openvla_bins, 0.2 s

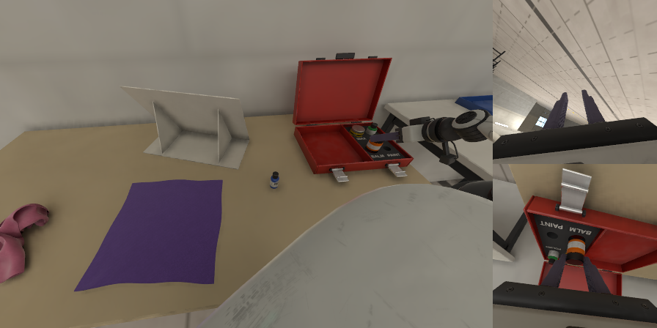R 513 -101 690, -15 -3 99, -98 14 -14, 44. L -748 495 -236, -61 79 7, 79 60 9, 36. Base. Head -38 45. Camera 504, 0 -71 -70

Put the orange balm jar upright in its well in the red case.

128 132 132 128 128 128 74 128 128 128 128 128 128 71 128 128 128 128 128
